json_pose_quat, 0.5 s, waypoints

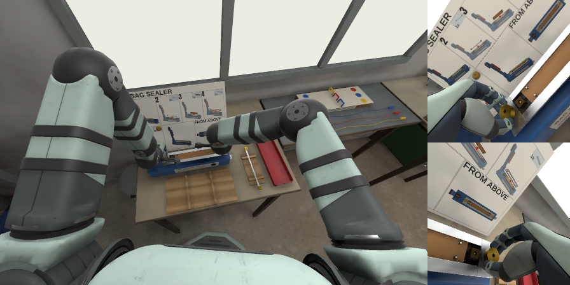R 523 -6 105, 0 1 -100, 97 -24 -1, 19, tips 12 23 104, 20 54 105, 5 54 105, -8 34 54. L 457 239 106, 0 0 -100, -97 -24 0, 18, tips 12 -23 104, 20 -55 105, 5 -54 105, -8 -34 54. Base. Head 4 57. Camera 125 6 756, 54 4 -84, 7 -100 0
{"right": {"position": [0.523, -0.006, 0.105], "rotation": [0.006, -0.787, -0.617, -0.002], "gripper": 0.019, "thumb": [0.012, 0.023, 0.104], "index": [0.020, 0.054, 0.105], "middle": [0.005, 0.054, 0.105], "ring": [-0.008, 0.034, 0.054]}, "left": {"position": [0.457, 0.239, 0.106], "rotation": [0.001, 0.787, -0.616, -0.002], "gripper": 0.018, "thumb": [0.012, -0.023, 0.104], "index": [0.020, -0.055, 0.105], "middle": [0.005, -0.054, 0.105], "ring": [-0.008, -0.034, 0.054]}, "base": [0.000, 0.000, 0.000], "head": [0.069, 0.994]}

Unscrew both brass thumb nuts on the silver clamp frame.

{"right": {"position": [0.523, -0.008, 0.105], "rotation": [0.007, -0.469, -0.883, -0.001], "gripper": 0.003, "thumb": [0.013, 0.037, 0.101], "index": [0.019, 0.047, 0.103], "middle": [0.005, 0.048, 0.103], "ring": [-0.008, 0.034, 0.051]}, "left": {"position": [0.458, 0.238, 0.106], "rotation": [0.000, 0.971, -0.240, -0.003], "gripper": 0.002, "thumb": [0.015, -0.038, 0.100], "index": [0.019, -0.048, 0.103], "middle": [0.005, -0.048, 0.103], "ring": [-0.008, -0.034, 0.050]}}
